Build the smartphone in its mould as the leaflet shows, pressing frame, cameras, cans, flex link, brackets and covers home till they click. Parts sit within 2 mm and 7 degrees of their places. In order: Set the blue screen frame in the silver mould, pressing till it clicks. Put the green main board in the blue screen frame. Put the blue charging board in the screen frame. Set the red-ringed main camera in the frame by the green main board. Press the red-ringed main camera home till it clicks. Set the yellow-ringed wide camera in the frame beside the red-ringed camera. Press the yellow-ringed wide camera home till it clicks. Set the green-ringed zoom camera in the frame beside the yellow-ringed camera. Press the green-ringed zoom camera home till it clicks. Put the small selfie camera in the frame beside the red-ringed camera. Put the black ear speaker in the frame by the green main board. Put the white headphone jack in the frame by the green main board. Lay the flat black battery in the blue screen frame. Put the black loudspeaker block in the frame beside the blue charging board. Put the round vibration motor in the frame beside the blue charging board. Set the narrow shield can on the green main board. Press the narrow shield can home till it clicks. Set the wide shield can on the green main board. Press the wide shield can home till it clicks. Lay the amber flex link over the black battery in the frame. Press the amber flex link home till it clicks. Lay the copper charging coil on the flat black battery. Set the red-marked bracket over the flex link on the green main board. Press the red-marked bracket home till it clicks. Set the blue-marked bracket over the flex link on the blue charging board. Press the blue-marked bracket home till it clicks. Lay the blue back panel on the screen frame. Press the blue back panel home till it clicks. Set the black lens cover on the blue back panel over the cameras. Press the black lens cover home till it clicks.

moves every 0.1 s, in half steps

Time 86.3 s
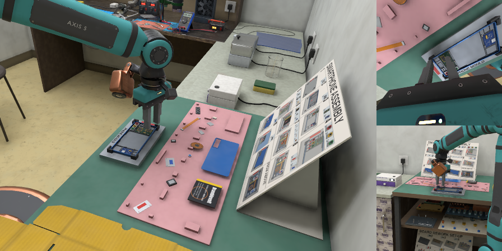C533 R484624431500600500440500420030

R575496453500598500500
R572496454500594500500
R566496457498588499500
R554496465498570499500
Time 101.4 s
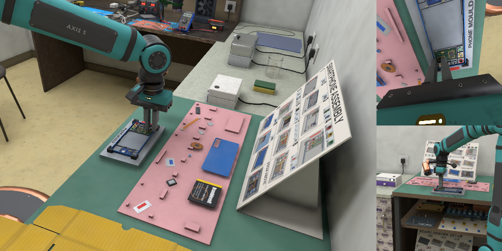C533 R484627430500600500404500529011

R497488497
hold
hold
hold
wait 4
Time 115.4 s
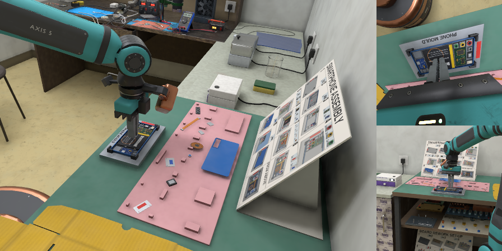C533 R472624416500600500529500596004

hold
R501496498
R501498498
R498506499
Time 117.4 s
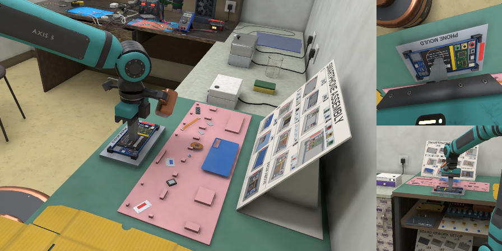C533 R472627416500600500529500596000

R497490500
R497484500
R498480499
R498480499500500500536
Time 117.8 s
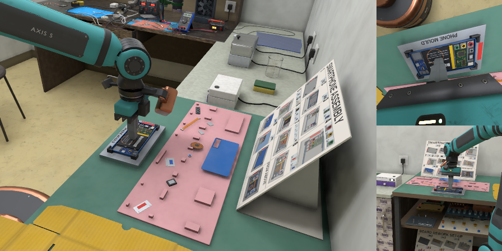C533 R472625416500600500529500596001

R498484499
hold
R497492500
hold
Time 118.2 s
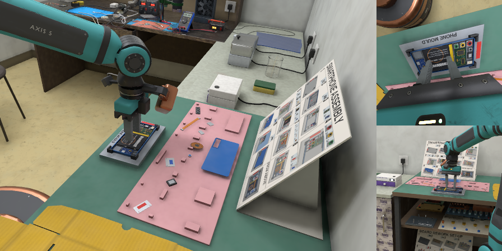C533 R472624416500600500529500596036

hold
hold
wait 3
R510498485501490498497
R524498466501478498500
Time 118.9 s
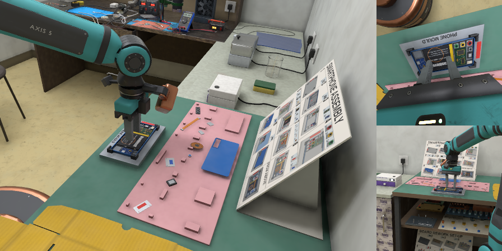C533 R473624415500600500527500596033

R547498433500460500500
R567496404500442500500
R583496382500428500500
R592496368498420499500
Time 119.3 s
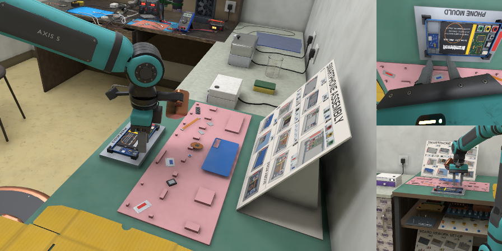C533 R482624404499600501502499600033

R595496365498418499500
R591498370498422499500
R574498392498434499500
R555498418498450499500
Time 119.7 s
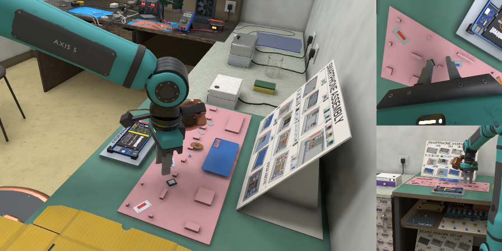C533 R497624382500600501458499591033

R530496452498470499500
R515496476
hold
hold
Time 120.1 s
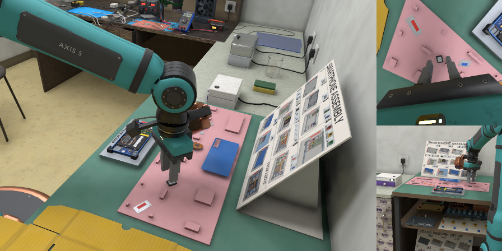C533 R500623378500600500449500586033

hold
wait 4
R497506500500500500490
R497518500
R497530500
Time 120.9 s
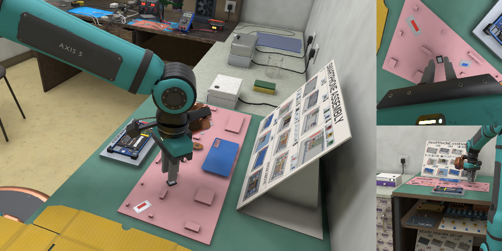C533 R500624378500600500449500586023

R500536500500502500500
R500532500
R498524499
hold
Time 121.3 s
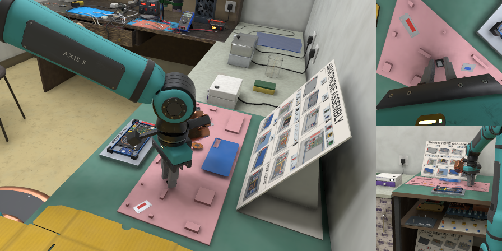C533 R501630378500600500450500587023

hold
hold
hold
R499498502501500498492
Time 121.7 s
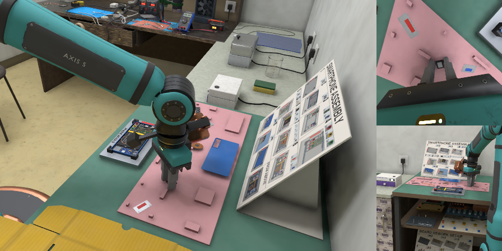C533 R500631378500600500450500587023

hold
hold
R498498499500500500500
hold
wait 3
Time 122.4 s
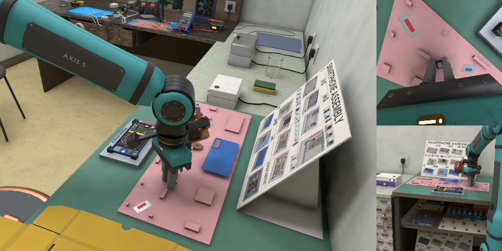C533 R501631378500600500450500587017

R497488500
R497478500500502500500
R492464503500510500500
R485458511500524500500
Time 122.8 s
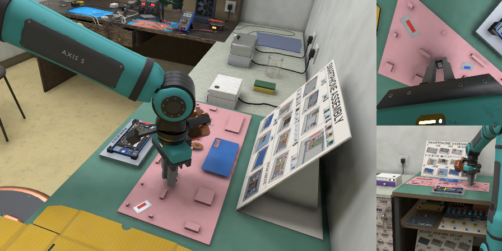C533 R500628378500600500451500587017

R472462521500548500500
R461472530500570500500
R452484538500588500500
R445492542500598500500
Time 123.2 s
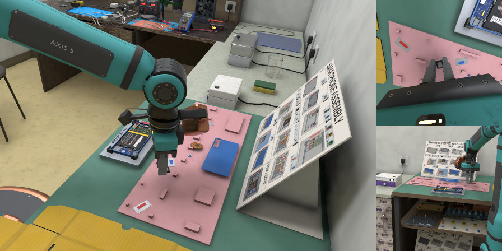C533 R496624382500600500481500598017

R442496545500602500500
R441496544500606500500
R442498545500606500500
R442498545500606500500
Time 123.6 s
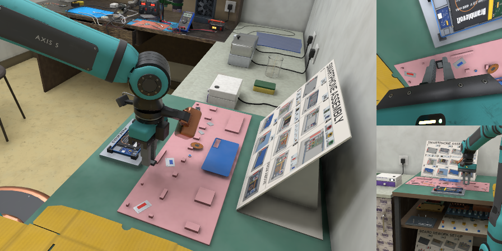C533 R486623390500600500543500591017

R442498545500606500500
R441498544500606500500
R441498544500606500500
R441498544500606500500
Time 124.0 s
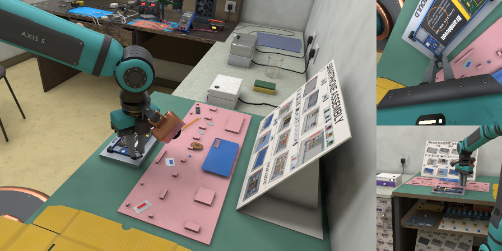C533 R478623396500600500581500559017

R442498545500606500500
R442498545500606500500
R445500542500600500500
R450500539500592500500
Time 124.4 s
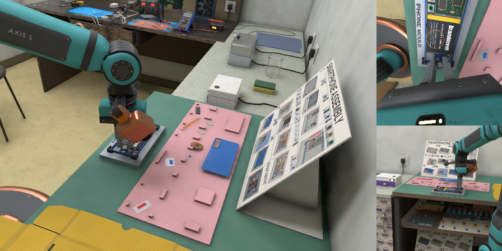C533 R468623404500600499600500499017

R461504530500572500500
R472506521500550500500
R484504513502528501500
hold
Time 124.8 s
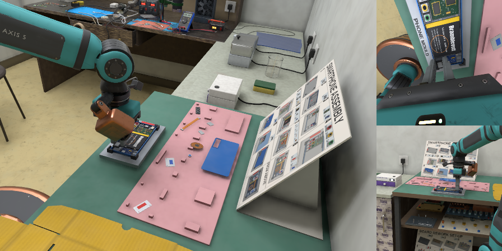C533 R464624407500600499596500472017

R496498502
hold
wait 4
R497502500
R497508500
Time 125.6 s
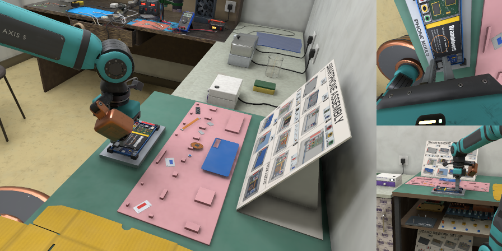C533 R464625407499600500596500471017

R497512500
R498512499
hold
hold
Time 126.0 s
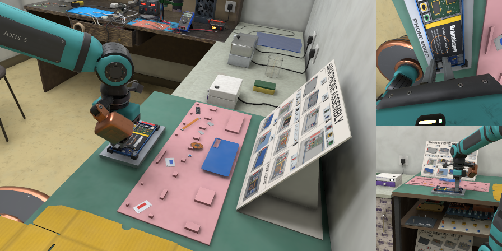C533 R464627407499600500596501471017

hold
hold
R497498500498500499504
hold
hold
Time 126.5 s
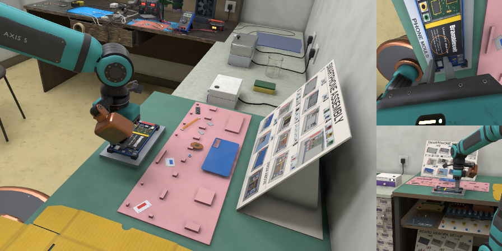C533 R464627407500600500596500471021

hold
hold
R500494500
R500492500
R500490500
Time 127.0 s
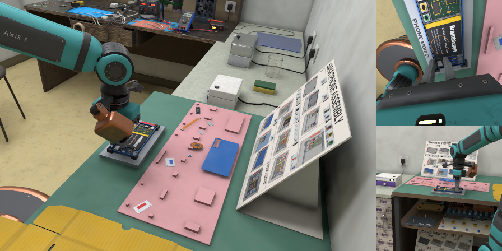C533 R464626407500600499596500471021

R497490500
hold
hold
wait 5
R508494499501498498500
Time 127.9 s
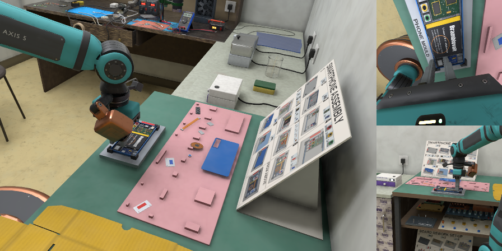C533 R464625407500600499596500471021

R521492500501494498500
R551488499500486500500
R579488500500478500509
R611490500500468500500
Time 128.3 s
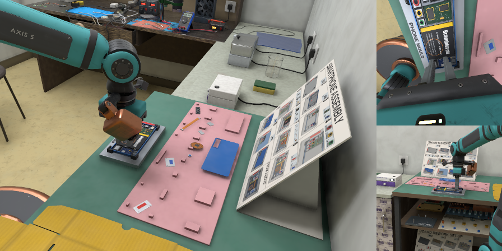C533 R470624407500600500597500477029

R632494500500462500500
R646496499500458500500
R652498499500458500500
R646498499501460498500
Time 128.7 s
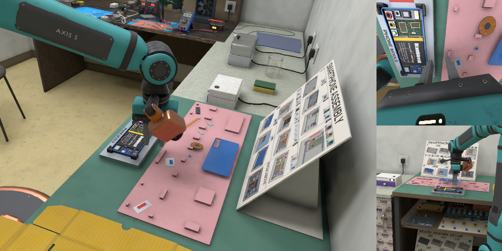C533 R492623407499600500600501498030

R636498498501462498500
R609496499501470498500
R579496500500478497500
R545498499500486497500
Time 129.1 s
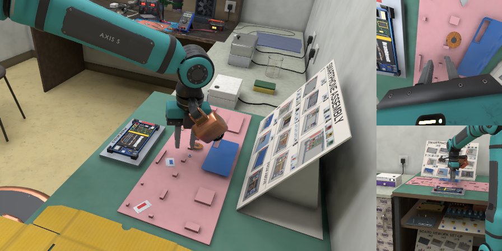C533 R511623408499600500599501516030

hold
hold
hold
R498496499
hold
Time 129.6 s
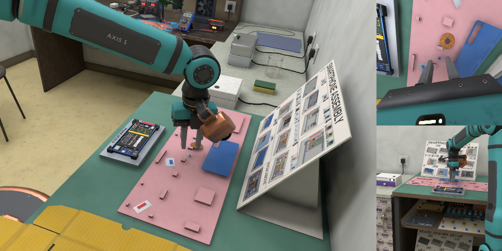C533 R514623408500600500598500519030

hold
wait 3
R498508499500500500485
R498518499
R498530499
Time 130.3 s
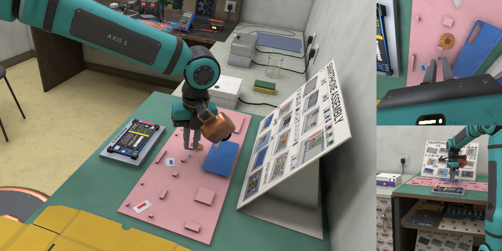C533 R514624408500600500598500519015

R497536497
R496532499
R496524499
R497512500
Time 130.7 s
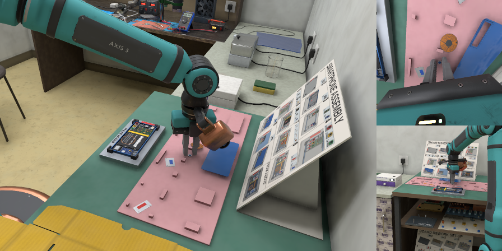C533 R513630407500600500598500519015

hold
R498500499
hold
hold
R498498499500500500493
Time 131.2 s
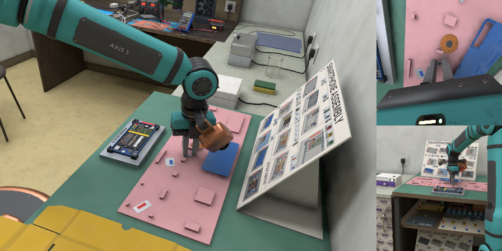C533 R513631407500600500598500519015

hold
hold
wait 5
R498488499
R496478499
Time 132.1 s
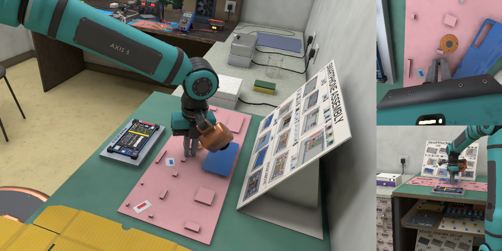C533 R514631407500600500598500519009

R484464497
R467456495
R434460491
R403468487500498500500
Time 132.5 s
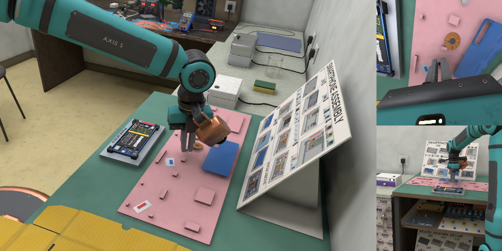C533 R511626407500600500598500519009

R372480483
R355490481500496500500
R355498481
R368504484500496500500
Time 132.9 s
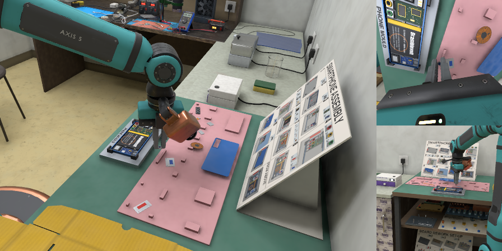C533 R489623404501600500598499521009

R400508488
R431508491
R463506494
hold
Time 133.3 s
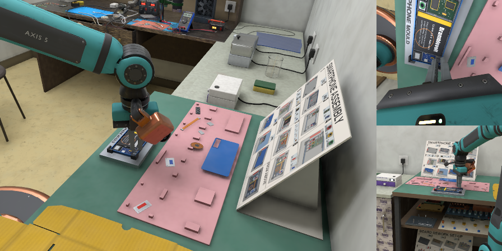C533 R476625403501600500598499522009

hold
hold
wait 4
R497502500
R497506500
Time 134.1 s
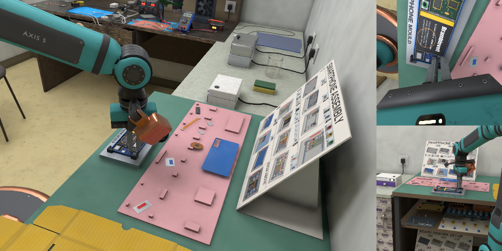C533 R476625402500600500598500522009

R497508500500498500500
R500508500
hold
hold
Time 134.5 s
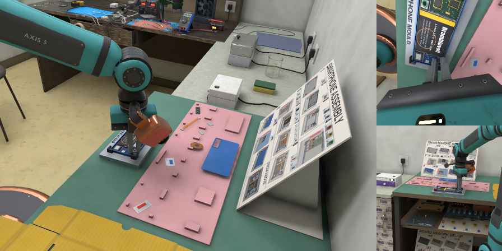C533 R476627403500600500597500523009

R497500500
hold
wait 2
R498496499500500500504
hold
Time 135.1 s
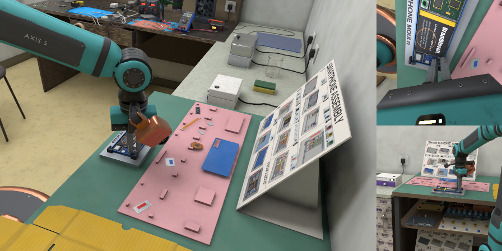C533 R476627403500600500597500523009

hold
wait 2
R497496500
R497494500
R497490500
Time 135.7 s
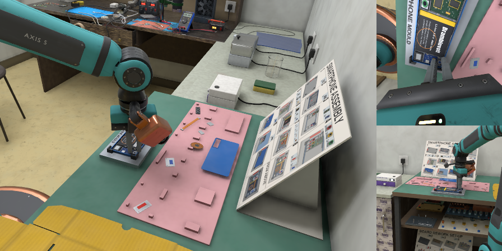C533 R476626403500600500597500523013

R498490499
hold
R498494499
hold
hold
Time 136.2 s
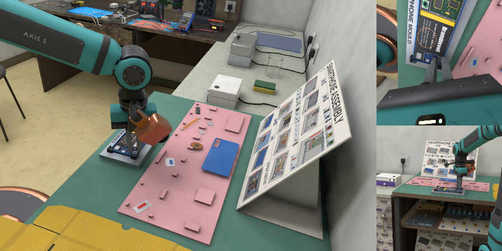C533 R476625402500600500597500523013

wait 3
R503494503500494500500
R508490507500482500500
R519488514500460500500
R529488522500436500517
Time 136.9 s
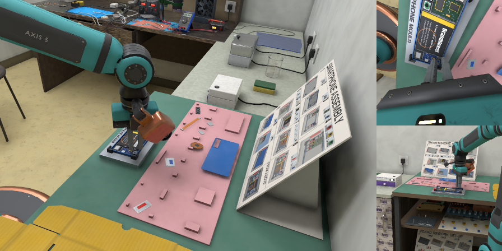C533 R477624403500600500595500530013

R540490530500414500500
R546494532500400500500
R549496535500392500500
R551498536500388500500
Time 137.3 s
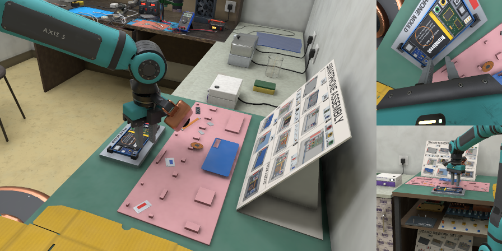C533 R484624408500600499570500572030

R552498537500388500500
R552498537502388501500
R554498536502388501500
R554496536503388500500
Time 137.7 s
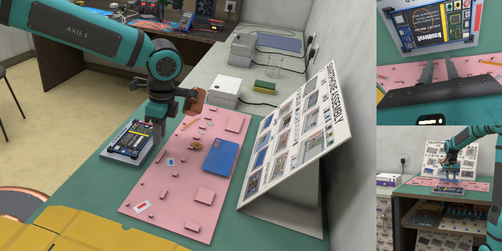C533 R491624413499600499523501597030

R551496536501388498500
R551496536501388498500
R551498536500388500500
R554498536500388500500
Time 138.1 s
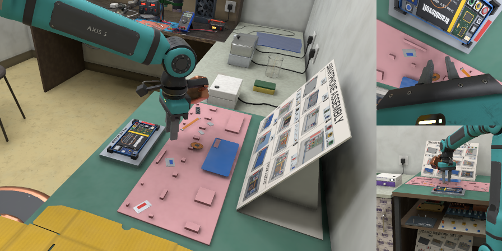C533 R500623419500600499463500593030

R554498536500388500500
R552498537502388501500
R551496536502388501500
R551498536502388501500
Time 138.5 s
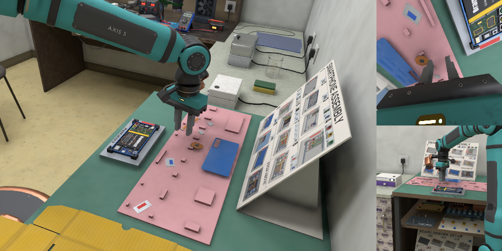C533 R509624426499600499413500549030

R552496534501388498500
R552498534501388498500
R551496536501392498500
R548498533500398500500
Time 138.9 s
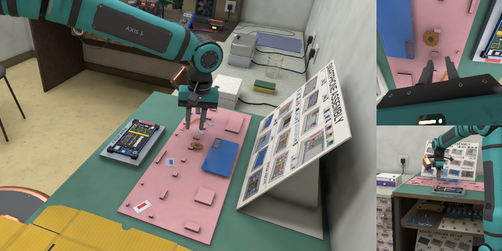C533 R516623431500600500400500498030

R539498528500416500500
R528498519500436500500
R516496512500462500500
R506496505
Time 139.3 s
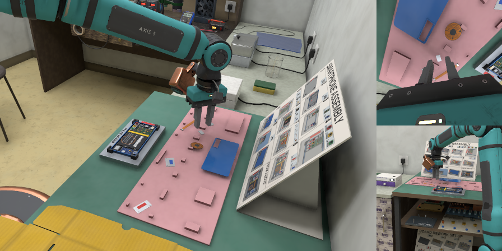C533 R523623435500600500412500452030

hold
hold
hold
hold
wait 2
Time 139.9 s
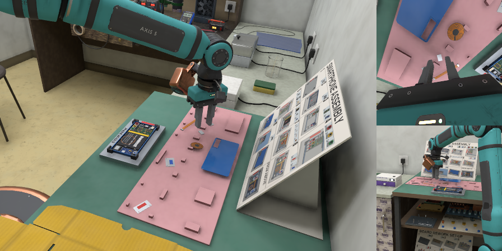C533 R523623436500600500413500450030

R498506499500500500487
R498518499
R498532499
R497540497
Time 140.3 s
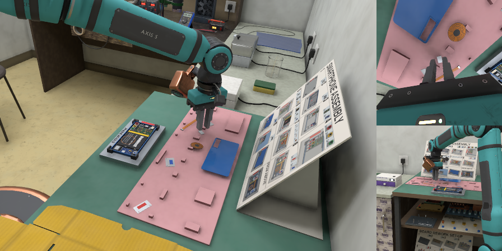C533 R524627435500600500413500450017

R497534497
R497524497
R498512499
hold
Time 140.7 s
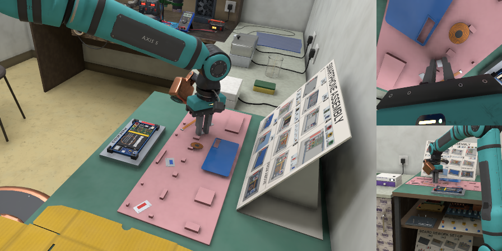C533 R523631435500600500413500450016

hold
hold
R497500500500500500493
hold
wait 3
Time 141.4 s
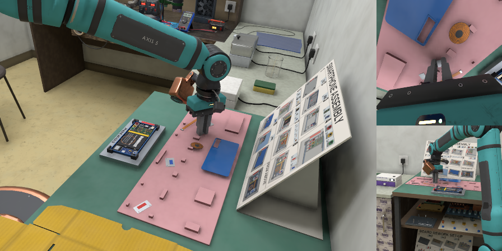C533 R523631435500600500413500450011

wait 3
R498490499
R496478499
R484464497501492498500
R464452493501482498500
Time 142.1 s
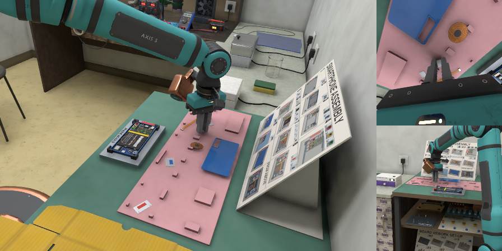C533 R523628435500600500414500449011

R430456487500464500500
R397466482500446500500
R366480477500430500500
R349490476500420500500
